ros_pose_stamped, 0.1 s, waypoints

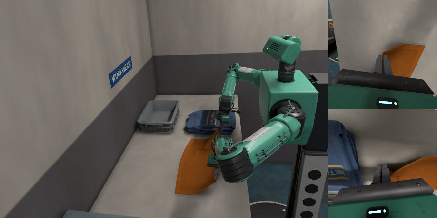R 361 -241 112, 14 0 -99, -25 97 -3, 3. L 380 231 107, 14 0 -99, 99 1 14, 3. Base. Camera 350 1309 1016, 22 -88 -43, -98 -20 -9
right_pose: {position: {x: 0.3610, y: -0.2408, z: 0.1120}, orientation: {x: -0.125, y: 0.990, z: -0.007, w: 0.068}}
right_gripper: {position: 0.0027}
left_pose: {position: {x: 0.3797, y: 0.2314, z: 0.1066}, orientation: {x: 0.701, y: 0.710, z: 0.052, w: 0.051}}
left_gripper: {position: 0.0028}
base: {forward: 0.0000, left: 0.0000, turn_left: 0.000}

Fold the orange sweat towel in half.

right_pose: {position: {x: 0.3570, y: -0.2473, z: 0.1031}, orientation: {x: -0.125, y: 0.990, z: -0.007, w: 0.067}}
right_gripper: {position: 0.0000}
left_pose: {position: {x: 0.3753, y: 0.2379, z: 0.0981}, orientation: {x: 0.702, y: 0.709, z: 0.050, w: 0.049}}
left_gripper: {position: 0.0004}
base: {forward: -0.0001, left: -0.0004, turn_left: 0.000}
